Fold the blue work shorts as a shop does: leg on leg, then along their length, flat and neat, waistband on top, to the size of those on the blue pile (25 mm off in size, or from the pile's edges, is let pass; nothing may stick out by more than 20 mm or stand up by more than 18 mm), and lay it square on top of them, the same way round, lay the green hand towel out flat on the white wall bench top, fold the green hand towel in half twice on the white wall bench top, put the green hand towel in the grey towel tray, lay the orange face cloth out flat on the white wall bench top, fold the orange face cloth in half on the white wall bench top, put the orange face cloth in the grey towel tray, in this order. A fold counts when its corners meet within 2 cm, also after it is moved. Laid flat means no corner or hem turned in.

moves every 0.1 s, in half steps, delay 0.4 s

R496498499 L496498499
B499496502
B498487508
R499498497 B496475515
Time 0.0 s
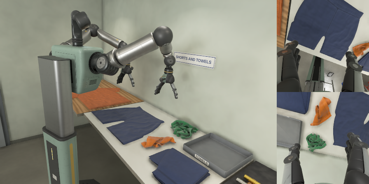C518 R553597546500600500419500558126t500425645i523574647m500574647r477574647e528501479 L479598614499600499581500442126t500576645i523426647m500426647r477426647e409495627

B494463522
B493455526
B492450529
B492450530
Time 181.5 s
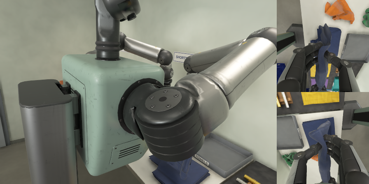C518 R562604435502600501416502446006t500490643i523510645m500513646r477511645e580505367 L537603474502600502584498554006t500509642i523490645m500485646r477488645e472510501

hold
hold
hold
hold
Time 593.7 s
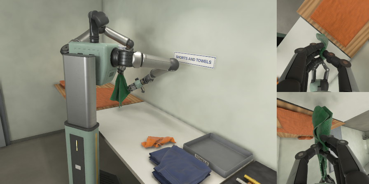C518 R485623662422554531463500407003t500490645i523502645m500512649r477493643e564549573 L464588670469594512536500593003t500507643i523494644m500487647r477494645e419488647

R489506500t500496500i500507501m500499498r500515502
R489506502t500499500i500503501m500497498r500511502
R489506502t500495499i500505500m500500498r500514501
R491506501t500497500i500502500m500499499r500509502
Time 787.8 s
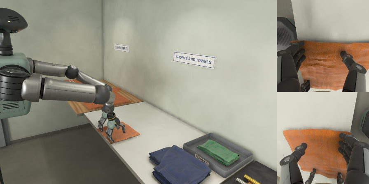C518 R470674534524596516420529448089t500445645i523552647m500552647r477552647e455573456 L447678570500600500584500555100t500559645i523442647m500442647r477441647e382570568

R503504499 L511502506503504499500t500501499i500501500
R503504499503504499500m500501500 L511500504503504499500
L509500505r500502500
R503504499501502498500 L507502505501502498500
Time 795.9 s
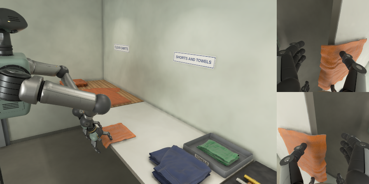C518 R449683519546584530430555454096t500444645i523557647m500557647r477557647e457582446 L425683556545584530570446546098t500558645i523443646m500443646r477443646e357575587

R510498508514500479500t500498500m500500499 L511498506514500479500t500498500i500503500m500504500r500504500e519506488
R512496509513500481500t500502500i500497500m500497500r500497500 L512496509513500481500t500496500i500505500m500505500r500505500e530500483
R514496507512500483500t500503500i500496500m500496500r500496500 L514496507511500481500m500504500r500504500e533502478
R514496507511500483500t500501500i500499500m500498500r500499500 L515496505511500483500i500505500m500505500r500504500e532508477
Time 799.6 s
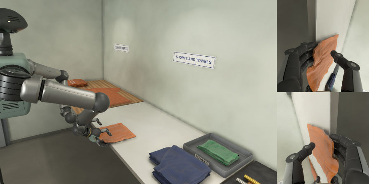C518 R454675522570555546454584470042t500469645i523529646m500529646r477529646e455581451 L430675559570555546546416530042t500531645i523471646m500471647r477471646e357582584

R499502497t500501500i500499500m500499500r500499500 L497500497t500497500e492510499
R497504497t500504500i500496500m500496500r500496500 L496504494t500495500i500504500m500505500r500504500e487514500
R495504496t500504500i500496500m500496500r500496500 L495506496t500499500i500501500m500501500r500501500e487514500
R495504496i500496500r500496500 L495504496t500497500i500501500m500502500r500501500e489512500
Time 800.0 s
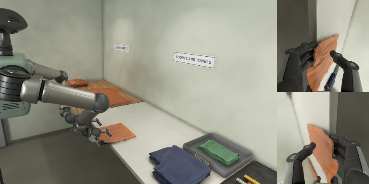C518 R454676522570555546454584470039t500471645i523528646m500528646r477528646e455581451 L430675559570555546546416530039t500529645i523472646m500473647r477472646e356583585

R495504496t500504500i500496500m500496500r500496500 L496502494t500499500e490514498
R495504496t500504500i500496500m500496500r500496500 L496504494t500496500i500504500m500505500r500504500e487514500
R497502497i500496500m500496500r500496500 L495504496t500496500e487514500
R497504497t500504500i500496500m500496500r500496500 L495504496t500496500i500507500m500505500r500507500e487514500
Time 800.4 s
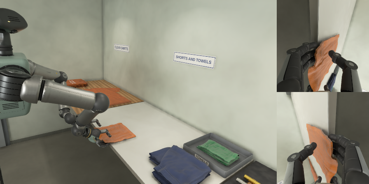C518 R453677522570555546454584470032t500475644i523524646m500524646r477524646e454582451 L429676559570555546546416530031t500525645i523476646m500477647r477476646e354586584

R495504496i500496500m500496500r500496500 L495504496t500496500i500504500m500505500r500504500e487514500
Rt500504500i500496500m500496500r500496500 L495504496t500496500i500506500m500505500r500506500e487514500
R497502497i500496500m500496500r500496500 L497502497t500496500m500505500e487512500
Rt500504500i500496500m500496500r500496500 Lt500496500i500504500m500505500r500504500e490510498
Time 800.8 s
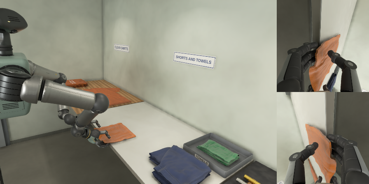C518 R453678521570555546454584470024t500478644i523520646m500521646r477520646e454582452 L429677559570555546546416530024t500522645i523478646m500480647r477478646e353588584

Ri500496500m500496500r500496500 Lt500496500i500504500r500504500
Rt500504500i500496500m500496500r500496500 Lt500498500i500501500m500501500r500501500
Rt500500501i500500501m500501500r500500501 Lt500497499i500501499m500502499r500501499
Rt500503499i500498499m500499499r500498499 Lt500500501i500501500m500501500r500501500
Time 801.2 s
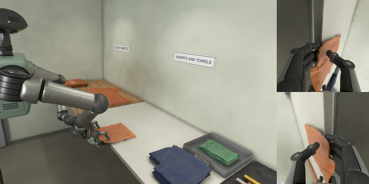C518 R452679521570555546454584470016t500482644i523516646m500516646r477516646e454583452 L428679558570555546546416530015t500518645i523484646m500486647r477484646e351591583

Rt500500501i500499500m500499500r500499500 Lt500497500i500504500m500505500r500504500
Rt500504500i500495500m500496501r500495500 Lt500496501i500503501
Rm500497501 L497498497i500504500m500505500r500504500
Rt500505500i500495500m500496500r500495500 Lt500495500i500504500m500505500r500504500
Rt500505500i500495500m500495500r500495500 Lt500494499i500505500m500506499r500504500
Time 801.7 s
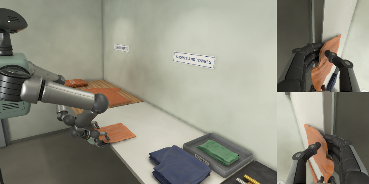C518 R452679521570555546454584470009t500486644i523512646m500513646r477512646e453583452 L428679558570554546546416530007t500514645i523487646m500489646r477487646e350591583

Rt500505500i500495500m500495500r500495500 L499498497t500493499i500505500m500507499r500504500
Rt500506500i500495500m500494500r500495500 Lt500498499i500505500m500503499r500504500
Rt500502499i500495500m500492499r500495500 Li500505500r500504500
Rt500507497i500497499m500494498r500497499 Li500505500r500505500
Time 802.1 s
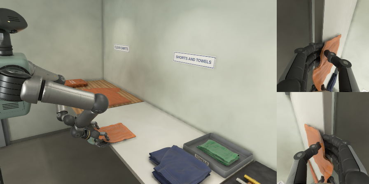C518 R452679521570555546454584470004t500488645i523508647m500510647r477508647e453583452 L428679558570554546545416530003t500512646i523491646m500492647r477491646e351591583

Rt500512495i500496498m500491496r500495498 Lt500495498i500500499m500504498r500499500
Rt500516493i500495497m500490495r500495497 Lt500491497i500501499m500506498r500501499
Lt500487495i500502498m500508497r500502498
Lt500486494i500504498m500510496r500504498
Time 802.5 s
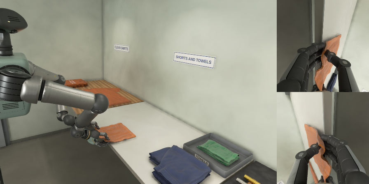C518 R452679521570555546454584470003t500488647i523502647m500509649r477502647e453583452 L428679558570554546546416530003t500512646i523497647m500492648r477496646e351591583

Lm500510496
hold
hold
hold
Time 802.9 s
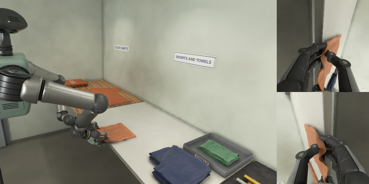C518 R452679521570555546454584470002t500490646i523498645m500510648r477499645e453583452 L428679558570554546546416530001t500510646i523499645m500492648r477498645e351591583

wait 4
R498494499 L499494497
R498490499499500502500 L499490497499500502500e476504508
R501482498497500503500 L501482498497500503500e460504515
R503474499496500505500 L500474500496500505500e457498519
R504464501495500507500 L502464501495500507500
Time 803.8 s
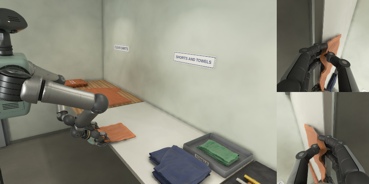C518 R452679521570555546454584470002t500491646i523497644m500511648r477499645e453583452 L428679558570554546546416530000t500509646i523502644m500492648r477500645e351591583

R504456501495500509500 L504456499495500509500
R504450501494500511500 L504450499492500510500
R504446501493500512500 L503446499491502512500
R502448501494500511500 L502448501491502512500e434524500
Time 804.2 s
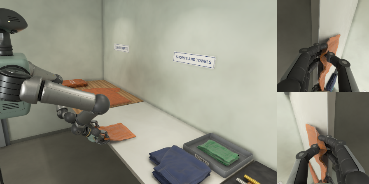C518 R453674521568558544452582468002t500491646i523497644m500511648r477499645e455582448 L428674559568558545548418532000t500509646i523502644m500491648r477500645e345591586

R502452501492500510500e494530476 L504452499494502511500e455536488
R504456501492500510500e489528490 L506456500494500511500e475550476
R504460501495500509500 L504460501494500511500e487558466
R502462501495500509500e501488520 L504460501495502509500e502568452
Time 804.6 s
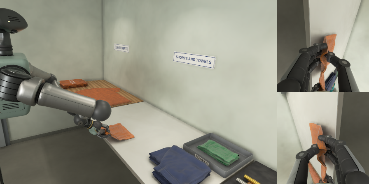C518 R454664522563566541445576464002t500491646i523497644m500511648r477499645e458585437 L429664559563566541555425536000t500509645i523502644m500491648r477500645e331591590

R502462501495500509500e512450536 L504462501495500509500e520572445
R502468501495502507500e517436536 L501468503497500508500e533562444
R503478499496502505500e515438529 L501476503498500506500e535544451
R501480496497500503500e511446521 L509476493497502503500e545508480
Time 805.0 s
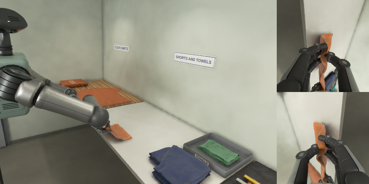C518 R455655522557572539440569460002t500491646i523497644m500511648r477499645e456592434 L430655559558572537560431539000t500509645i523502644m500491648r477500645e324601585

R501480496497500503500e509462512 L518472481497506501500e564442536
R501480498496500505500e505472508 L506476494498502506500e569384574
R503476499495500507500e506470506 L491482514497496509500e557362572
R502468501495502509500e505458508 L490474516496496511500e554360558
